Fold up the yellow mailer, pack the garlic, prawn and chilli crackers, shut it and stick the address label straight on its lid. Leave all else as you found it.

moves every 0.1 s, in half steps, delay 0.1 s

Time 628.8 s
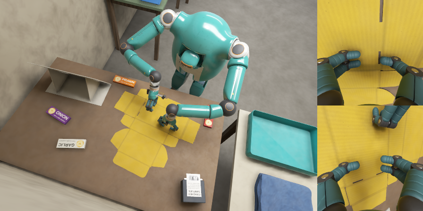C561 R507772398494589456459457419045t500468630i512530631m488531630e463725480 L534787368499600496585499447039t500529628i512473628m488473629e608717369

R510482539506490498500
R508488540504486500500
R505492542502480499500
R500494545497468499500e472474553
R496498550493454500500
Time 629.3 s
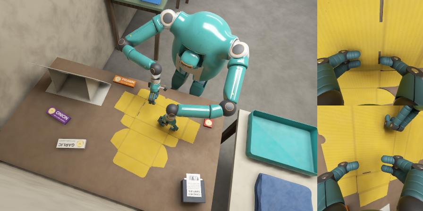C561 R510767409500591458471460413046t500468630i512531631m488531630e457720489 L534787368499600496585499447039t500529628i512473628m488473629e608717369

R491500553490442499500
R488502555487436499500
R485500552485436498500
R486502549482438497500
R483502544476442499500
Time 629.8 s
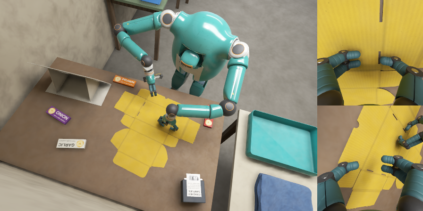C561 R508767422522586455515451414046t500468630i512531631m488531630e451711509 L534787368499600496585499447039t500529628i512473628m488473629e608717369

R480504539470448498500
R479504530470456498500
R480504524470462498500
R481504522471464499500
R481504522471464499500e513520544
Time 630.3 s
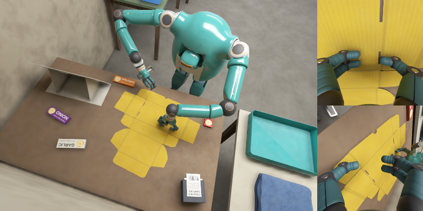C561 R504768432546574450547432444046t500468630i512531631m488531630e451700527 L534787368499600496585499447039t500529628i512473628m488473629e608717369

R482504521470464498500e520546547
R483504522472464497500e522558543
R484502520475468497500e522554531
R487504517477474498500e517542520
R494500509486484500500e509520511
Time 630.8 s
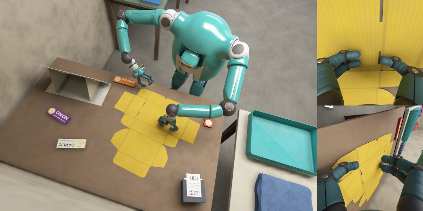C561 R500768439564559451558421480046t500468630i512531631m488531630e456710538 L534787368499600496585499447039t500529628i512473628m488473629e608717369

hold
hold
hold
R511504491514514500500
R523506481529530501500
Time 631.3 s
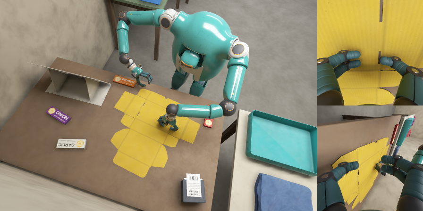C561 R499768440568556452559420489046t500468630i512531631m488531630e457713539 L534787368499600496585499447039t500529628i512473628m488473629e608717369

R528506477535536499500e479460466
R528504480535536499500
R528504480533536500500
R529504479533536500500
R528506477535536499500e497532457
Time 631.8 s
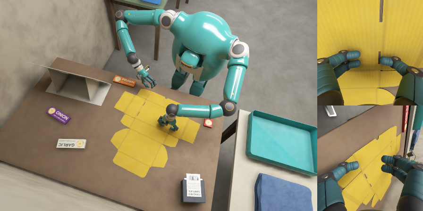C561 R505770435552571452550429450046t500468630i512531631m488531630e452705530 L534787368499600496585499447039t500529628i512473628m488473629e608717369

R530508476537540498500e505560452
R531510474540548500500e509564435
R529512475542554502500e512556421
R528518480539556501500
R525526487538556500500
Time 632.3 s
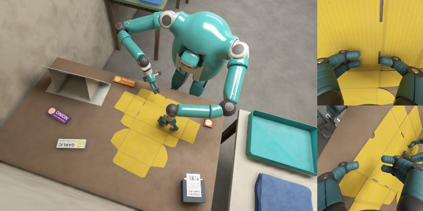C561 R513772429533586462521454414046t500468630i512531631m488531630e454718514 L534787368499600496585499447039t500529628i512473628m488473629e608717369

R521526489536558501500
R520526490533558503500
R520528490533556503500
R515528490527546502500
R512528493517532501500
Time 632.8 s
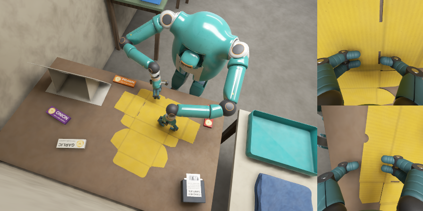C561 R518780426515596479471484406046t500468630i512531631m488531630e461730495 L534787368499600496585499447039t500529628i512473628m488473629e608717369

R506528498510518501500
R502528499
R500520500
R500510500
hold
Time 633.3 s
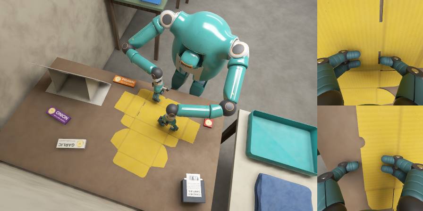C561 R520786425512598485456491410046t500468629i512531631m488531629e465734491 L534787368499600496585499447039t500529628i512473628m488473629e608717369

Rm500500502
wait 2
R495508492
R491508482m500500503
R488508477m500502503
R489508479m500505504
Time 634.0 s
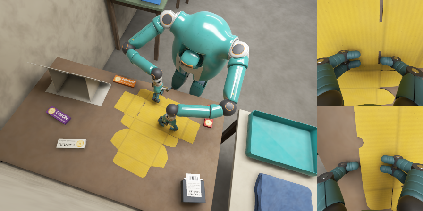C561 R519786423512598485457492410044t500467629i512531631m488527629e465734489 L534787368499600496585499447039t500529628i512473628m488473629e608717369

R489508483m500507504
Rt500504501m500507504
R494510490t500506501m500508504
Rt500507501
Rt500508501m500509504
Rt500509500m500509503
Rt500510500m500510503
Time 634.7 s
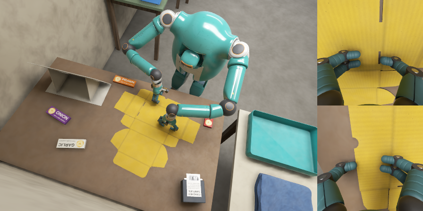C561 R518785422512598486457492410049t500464630i512531631m488529630e465734488 L534787368499600496585499447039t500529628i512473628m488472629e608717369

R494508490t500510500
R494504490t500510500m500508503
R495498489496500500500t500510499
R496494490494500502500m500504502
R496490490494500502500t500504499i500498500m500497500
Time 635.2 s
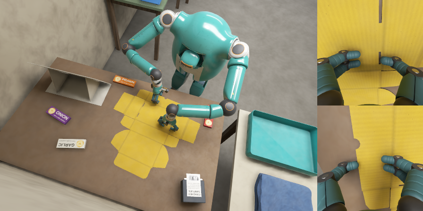C561 R518785422511598484457490410049t500468631i512531631m488538633e465734488 L534787368499600496585499447041t500530628i512473628m488472629e608717369

R496486493t500503498i500496499m500492498
R497488492497500502500t500505497i500494498m500489497
Rt500506496
Rt500500499i500504501m500500499
R498500494499500498500t500499499
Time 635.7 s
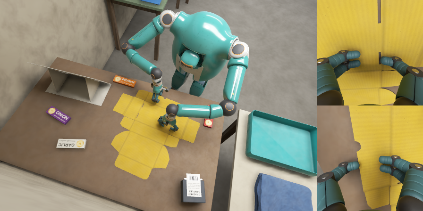C561 R518783421510598482457488410040t500469630i512525629m488528630e464733488 L534787368499600496585499447041t500530628i512473628m488472629e608717369

R499502498
hold
hold
R500500500
R504500502501492502500 L502504503
R510500508500476504500 L500484504
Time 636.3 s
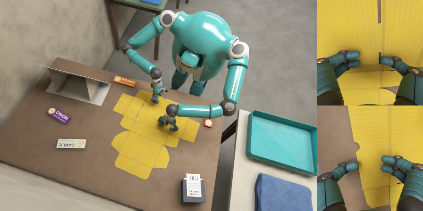C561 R518783421510598482457488410046t500468629i512531631m488531630e464733488 L534787368499600496585499447041t500530628i512472628m488472629e608717369

R510498508500474504500 L482474505499496498500
L453474504499490498500t500501501i500498501
L433490507500484500500m500499500
L425498505500482500500t500501500
R502506503500494500500 L436506503500486500500
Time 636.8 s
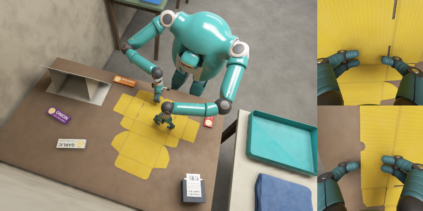C561 R519782422510598484470487405046t500468629i512531631m488531630e464732487 L525782369500600496588498453045t500532630i512469631m488470630e600715371

R506510506501486502500 L457514503500490500500
R506516506501486502500 L478522502
R504522502 L493528500
R501522502 L500524500
hold
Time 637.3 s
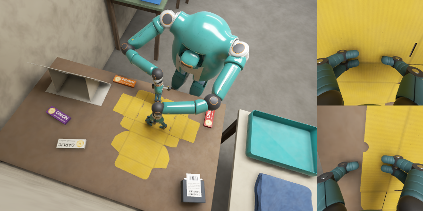C561 R520785423511598485478488403046t500468629i512531631m488531630e464732487 L515786370501600496592497461046t500532629i512469631m488469630e588716377

hold
R500508500500500500500t500499502 L503510501
Lm500499501
R499508498t500499503
Li500498502
R497508492
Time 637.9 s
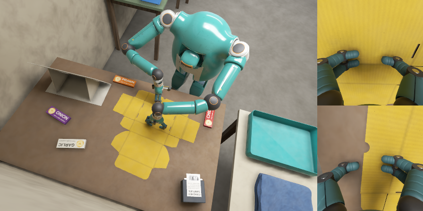C561 R520786423511598486478488403045t500469628i512531631m488531630e465732487 L515786370500600496592498461046t500533629i512470629m488469630e588716377

R492508479 Li500498503
R487508468t500499503
R483510466
R486510471t500501503 Li500497503
R489512479t500505503 Li500497503m500499501
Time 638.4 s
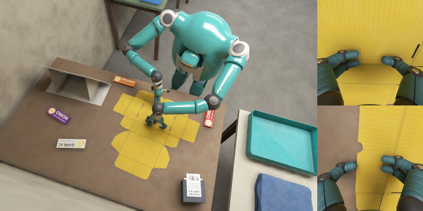C561 R519785419511599487478490403051t500463629i512531631m488531630e465732484 L515786370500600496592498461046t500533629i512470630m488469630e588716377

R491512486t500507503 L502510499
Rt500509502
Rt500511502 Li500496503m500498501
Rt500512502 L502510499499500498500
Rt500512502 Li500495504
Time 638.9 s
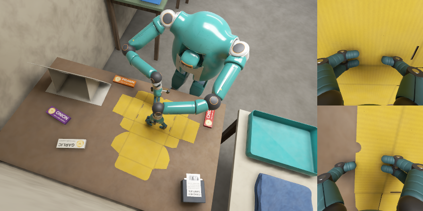C561 R518785418511599487478490403052t500462630i512531631m488531630e465731483 L515786370500600496592499461046t500533629i512470630m488469631e588717377

Rt500511501 Lm500499501
hold
hold
R500508496494488499500t500509501 L503514501
R507500507492470498500t500509500 L503518501
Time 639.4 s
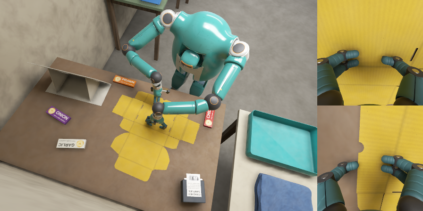C561 R518785418511599487479490403047t500467630i512531631m488531630e465731483 L515786370500600496592499461046t500533629i512470630m488468631e589716377

R514498510492460498500t500508500 Li500495504
R515498509494456499500t500505499 L503518501i500494504
R513498506497454499500t500501499 Lm500499501
R512498504500456500500t500498499
R508504502500466500500t500494499e498486485 Li500493504
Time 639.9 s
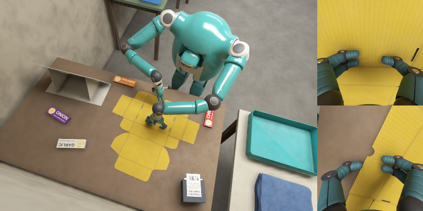C561 R522784421518598490521486403039t500475630i512531631m488531630e464728483 L515786370499600497592499461046t500533629i512470630m488469630e589717377

R503510498500480500500t500494500
R501508497500492500500t500495500 Lt500499501i500492505
R499506498
Rt500496501
Li500492505
Li500491505
Rt500496502
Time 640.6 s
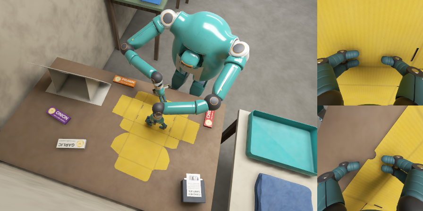C561 R523785420518598492530486406044t500470628i512531631m488531630e464727481 L515786370500600497592499461046t500532629i512470630m488469631e589717377

Rt500495502
R495504496 Lm500500501
R493504488t500495502
R489506483 Li500490505
R490506480t500497502
R490506485
R494506490499500498500t500500502
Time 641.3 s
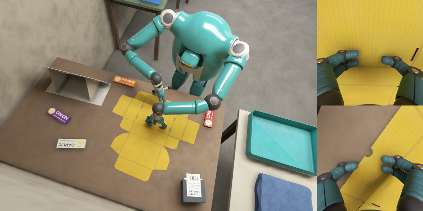C561 R522785418518598492530487406049t500465629i512531631m488531630e464727480 L515786370500600496592499461046t500532630i512470630m488468631e589717377

Rt500502502 Lt500501501i500490506
Rt500503502 Lt500501500
Rt500504502 Li500489506
Rt500505502
Rt500505501 L503518501
R493508493t500506501
R494506490 Li500488506m500501501
R493502488t500506501
R493498488494500499500t500507500
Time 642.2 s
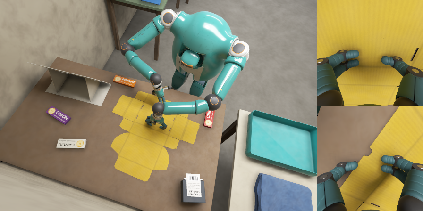C561 R522785418519598493530487406049t500465630i512531631m488531630e464727479 L515786370499600497592499461046t500532629i512470630m488469631e589717377

R493496488492500498500 Lm500501500
R494494490t500508498
R494490490493500500500t500508497 Li500490505
R495488489492500498500t500509497 Li500491505
R496490490
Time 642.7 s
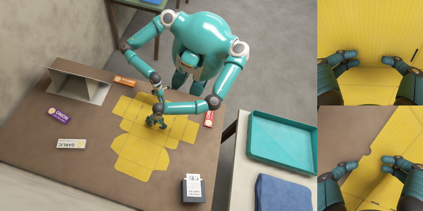C561 R522783417520597489530484406048t500465632i512531631m488531630e463726481 L515786369499600497592500461047t500533630i512466631m488470631e589717377

Rt500509497 Li500493504
Li500494504
hold
Li500495504
Li500496504
hold
R498494489 Li500497504m500499500
R496488486497500499500t500509496 Lt500499500
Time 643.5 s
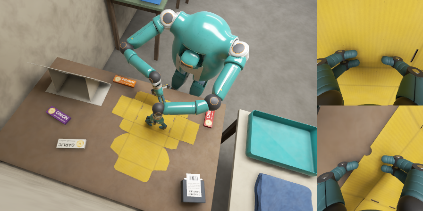C561 R521782417521597487530482406047t500466632i512531631m488531630e463726482 L514786369499600497592500461048t500533630i512466631m488470631e589717377

R494478483492500498500 Li500497504
R492470479489500498500 Li500498504
R489468476491500496500
R488468470489500498500
R486472466489504498500
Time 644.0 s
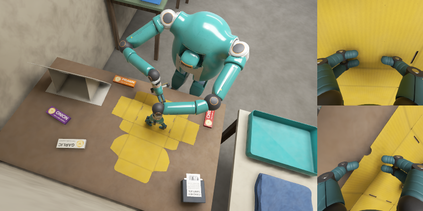C561 R521777415523596483530476407046t500467631i512531631m488531630e461724483 L514786369499600497592500461046t500532630i512468630m488469631e589717377

R483476466489508498500
R480480465492516498500
R478484465493524500500
R475488464493528500500t500506499
R472490468492528498500
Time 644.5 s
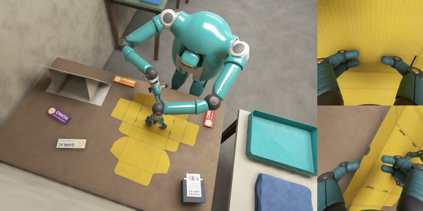C561 R517770407521594472516469406044t500470629i512531631m488531630e460722483 L514786369499600496592499461045t500532629i512469630m488469631e589717377

R470494472493526500500t500504501
R471498476496522500500
R479498482496514500500t500501502 Li500494505
Rt500501501 Lt500501500
Rt500500501
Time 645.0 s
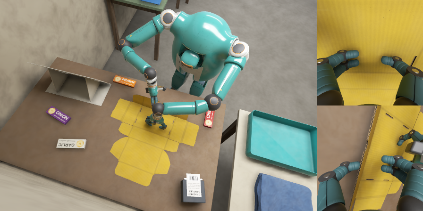C561 R511769402515592465500465406042t500471630i512531631m488531630e460723484 L514786369499600497592499461045t500532629i512470630m488469631e589717377

R495500496500502500500
Rt500499500
Li500493505
R498500497t500499499
Lm500499500
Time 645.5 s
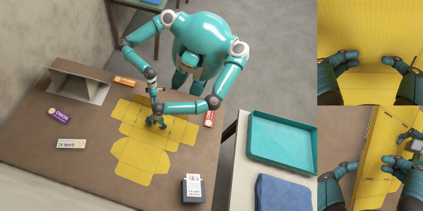C561 R511769402515592465499464407045t500468631i512531631m488531630e460723484 L514786369499600497592500461046t500532629i512470630m488469631e589717377

hold
Li500492505
R495500496
R489502490500504500500
R480502484500510500500
R471500476497522499500t500502500 Li500492505
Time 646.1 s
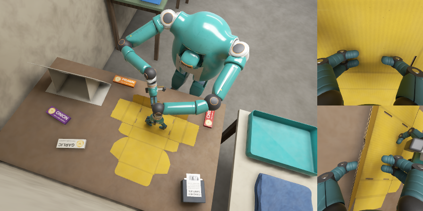C561 R511769402515592465498464407047t500467631i512531631m488531630e460723484 L514786369499600497592500461046t500532629i512469630m488468631e589717377

R460498471497534499500 Lm500501500
R453498471498542501500t500503500
R452498469498540501500
R454502465497526502500t500504499
R459508462 Li500491505
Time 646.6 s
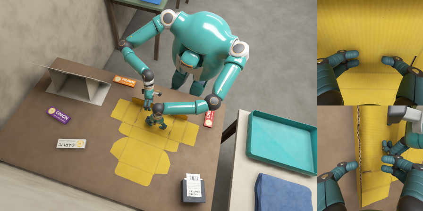C561 R501769396504592461472463411048t500466631i512531631m488531630e461724482 L515786369499600497592500461046t500533629i512469630m488469631e589717377

R468516457496502500500
R477524456494500502500t500504499
R482532460489500505500
R486534466487502506500t500504500e510514496
R488528477490502504500
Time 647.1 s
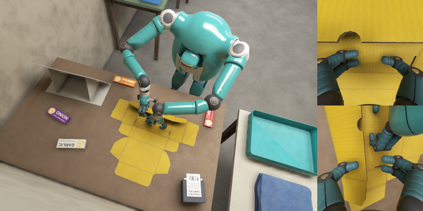C561 R494773386501590456469459414047t500467629i512531631m488531630e464725479 L515786369499600497592499461047t500533629i512468630m488469631e589717377

R493516488
R498502501500502500500t500501505 Li500494505
R503488517504502500500t500498505
R508478528506502498500
R512474535507502500500 Lt500499500
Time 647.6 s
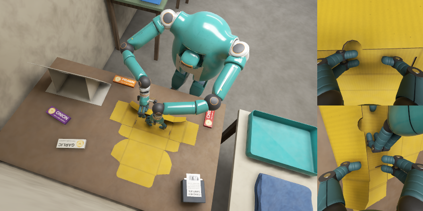C561 R494773385499589455469457415041t500472629i512531631m488531630e463725479 L514786370499600497592500461047t500533629i512467630m488469631e589717377

R514478536508502502500t500497501 Li500494506
R513488539510502501500t500497501 Li500495506
R514498541510502501500
R515504543512504504500t500498500
R515512543516504506500
